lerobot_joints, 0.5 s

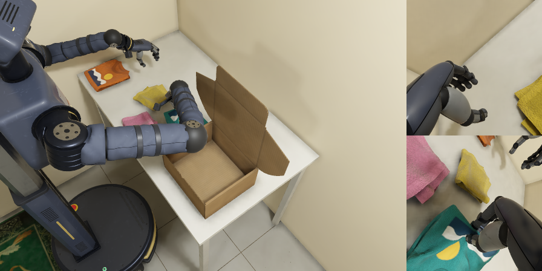R joints 75 23 -103 88 77 -39 -24, 524 10 853, 21 -13 -97, 4 99 -12, 1, tips 14 35 125, 19 50 125, 4 51 125, -13 47 122, -28 48 109. L joints 14 46 -21 110 28 -60 27, 556 295 903, 17 -1 -98, -98 9 -17, 50, tips 15 -14 125, 21 -79 125, 4 -79 125, -13 -80 122, -28 -82 109. Torso joints 746. Base. Camera 79 -804 1933, 34 48 -81, 81 -58 0
{"right_j1.pos": 75.4, "right_j2.pos": 22.6, "right_j3.pos": -103.1, "right_j4.pos": 87.7, "right_j5.pos": 76.6, "right_j6.pos": -39.1, "right_j7.pos": -23.9, "right_grip.pos": 1, "right_thumb_x.pos": 13.9, "right_thumb_y.pos": 34.9, "right_thumb_z.pos": 124.9, "right_index_x.pos": 18.6, "right_index_y.pos": 50.3, "right_index_z.pos": 125.5, "right_middle_x.pos": 3.8, "right_middle_y.pos": 50.8, "right_middle_z.pos": 125.2, "right_ring_x.pos": -12.6, "right_ring_y.pos": 47.3, "right_ring_z.pos": 121.8, "right_little_x.pos": -27.8, "right_little_y.pos": 48.5, "right_little_z.pos": 109.1, "left_j1.pos": 14.4, "left_j2.pos": 45.7, "left_j3.pos": -20.7, "left_j4.pos": 109.8, "left_j5.pos": 28.4, "left_j6.pos": -59.9, "left_j7.pos": 27.3, "left_grip.pos": 52, "left_thumb_x.pos": 14.8, "left_thumb_y.pos": -14.0, "left_thumb_z.pos": 124.6, "left_index_x.pos": 21.0, "left_index_y.pos": -79.2, "left_index_z.pos": 125.2, "left_middle_x.pos": 3.8, "left_middle_y.pos": -79.2, "left_middle_z.pos": 125.1, "left_ring_x.pos": -12.6, "left_ring_y.pos": -79.8, "left_ring_z.pos": 121.6, "left_little_x.pos": -27.7, "left_little_y.pos": -81.7, "left_little_z.pos": 109.2, "t1.pos": 745.8, "forward.pos": 0.0, "left.pos": 0.0, "turn_left.pos": 0.0}

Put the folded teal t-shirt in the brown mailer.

{"right_j1.pos": 76.1, "right_j2.pos": 23.5, "right_j3.pos": -102.8, "right_j4.pos": 89.4, "right_j5.pos": 77.0, "right_j6.pos": -40.0, "right_j7.pos": -23.8, "right_grip.pos": 0, "right_thumb_x.pos": 17.0, "right_thumb_y.pos": 58.8, "right_thumb_z.pos": 115.9, "right_index_x.pos": 19.3, "right_index_y.pos": 37.9, "right_index_z.pos": 120.8, "right_middle_x.pos": 4.4, "right_middle_y.pos": 44.8, "right_middle_z.pos": 122.0, "right_ring_x.pos": -12.4, "right_ring_y.pos": 46.8, "right_ring_z.pos": 121.2, "right_little_x.pos": -27.8, "right_little_y.pos": 48.4, "right_little_z.pos": 109.1, "left_j1.pos": 14.4, "left_j2.pos": 45.7, "left_j3.pos": -20.7, "left_j4.pos": 109.8, "left_j5.pos": 28.4, "left_j6.pos": -59.8, "left_j7.pos": 27.3, "left_grip.pos": 53, "left_thumb_x.pos": 14.8, "left_thumb_y.pos": -14.1, "left_thumb_z.pos": 124.6, "left_index_x.pos": 21.3, "left_index_y.pos": -79.9, "left_index_z.pos": 124.9, "left_middle_x.pos": 3.7, "left_middle_y.pos": -79.4, "left_middle_z.pos": 124.7, "left_ring_x.pos": -12.5, "left_ring_y.pos": -79.5, "left_ring_z.pos": 121.5, "left_little_x.pos": -27.7, "left_little_y.pos": -81.9, "left_little_z.pos": 109.1, "t1.pos": 745.8, "forward.pos": 0.0, "left.pos": 0.0, "turn_left.pos": 0.0}
